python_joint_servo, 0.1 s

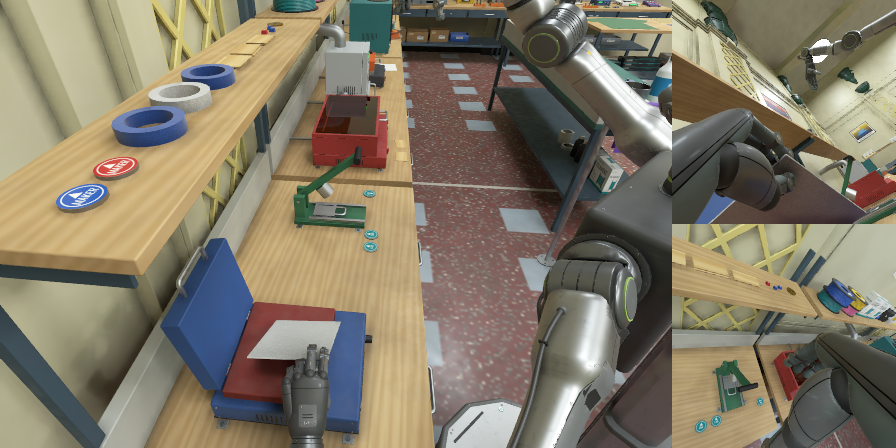R joints 125 10 27 14 -112 23, 710 12 803, 0 0 -100, 100 0 0, 114, tips 18 -13 147, 25 124 148, 5 125 149, -15 125 145, -33 123 122. L joints -29 65 87 20 70 46, 396 581 220, 76 -59 -26, -21 16 -97, 0, tips 19 -50 146, 30 -65 149, 7 -65 149, -12 -51 66, -26 -50 60. Torso joints 835. Camera -15 853 969, 62 -49 -61, -62 -78 0
right.servo_j([2.190, 0.180, 0.473, 0.250, -1.954, 0.403])
right.gripper.move(0.114)
right.move_thumb(0.018, -0.013, 0.147)
right.move_index(0.025, 0.124, 0.148)
right.move_middle(0.005, 0.125, 0.149)
right.move_ring(-0.015, 0.125, 0.145)
right.move_little(-0.033, 0.123, 0.122)
left.servo_j([-0.511, 1.140, 1.520, 0.347, 1.226, 0.795])
left.gripper.move(0.000)
left.move_thumb(0.019, -0.050, 0.146)
left.move_index(0.030, -0.065, 0.149)
left.move_middle(0.007, -0.065, 0.149)
left.move_ring(-0.012, -0.051, 0.066)
left.move_little(-0.026, -0.050, 0.060)
torso.move(0.835)

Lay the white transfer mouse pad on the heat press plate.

right.servo_j([2.189, 0.181, 0.476, 0.250, -1.957, 0.403])
left.servo_j([-0.452, 1.150, 1.337, 0.331, 1.344, 0.882])
left.move_thumb(0.021, -0.070, 0.137)
left.move_index(0.025, -0.048, 0.141)
left.move_middle(0.006, -0.050, 0.140)
left.move_ring(-0.012, -0.050, 0.067)
